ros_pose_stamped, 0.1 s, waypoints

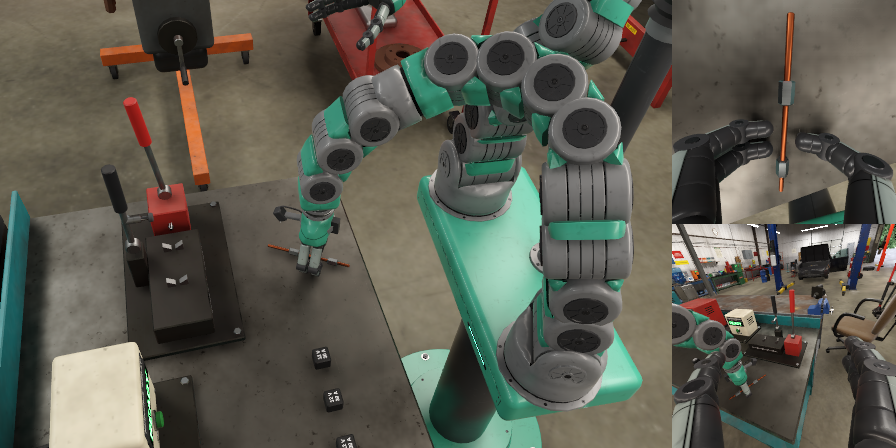R 344 -335 357, 86 44 -27, 44 -90 -5, 126, tips 0 -75 146, 12 74 147, -12 74 147. L 422 -76 -1, 0 0 -100, -45 -89 0, 21, tips 0 20 129, 12 -18 130, -12 -18 130. Camera 564 657 961, -16 -64 -75, -98 19 5
right_pose: {position: {x: 0.3438, y: -0.3353, z: 0.3568}, orientation: {x: -0.781, y: -0.166, z: -0.581, w: 0.157}}
right_gripper: {position: 0.1261}
right_thumb: {thumb_x: 0.0000, thumb_y: -0.0749, thumb_z: 0.1456}
right_index: {index_x: 0.0115, index_y: 0.0736, index_z: 0.1467}
right_middle: {middle_x: -0.0115, middle_y: 0.0736, middle_z: 0.1467}
left_pose: {position: {x: 0.4215, y: -0.0764, z: -0.0009}, orientation: {x: -0.973, y: 0.232, z: -0.002, w: 0.000}}
left_gripper: {position: 0.0208}
left_thumb: {thumb_x: 0.0000, thumb_y: 0.0196, thumb_z: 0.1291}
left_index: {index_x: 0.0115, index_y: -0.0182, index_z: 0.1304}
left_middle: {middle_x: -0.0115, middle_y: -0.0182, middle_z: 0.1303}

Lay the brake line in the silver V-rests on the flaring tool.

left_pose: {position: {x: 0.4217, y: -0.0766, z: -0.0017}, orientation: {x: -0.973, y: 0.233, z: -0.004, w: -0.001}}
left_gripper: {position: 0.0070}
left_thumb: {thumb_x: 0.0000, thumb_y: 0.0133, thumb_z: 0.1290}
left_index: {index_x: 0.0115, index_y: -0.0101, index_z: 0.1302}
left_middle: {middle_x: -0.0115, middle_y: -0.0106, middle_z: 0.1306}
